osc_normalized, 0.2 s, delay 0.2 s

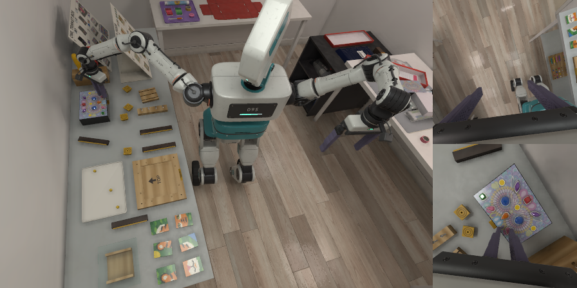R -206 -726 83, 0 0 -100, -57 -82 0, 22. L 379 276 425, 0 0 -100, 0 -100 0, 128. Base. Camera 756 -298 1121, -50 14 -85, 11 99 10

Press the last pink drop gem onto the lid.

[0.001, 0.000, -0.032, 0.000, 0.000, 0.000, 0.65, 0.000, 0.000, 0.000, 0.000, 0.000, 0.000, -1.00, 0.000, 0.000, 0.000]
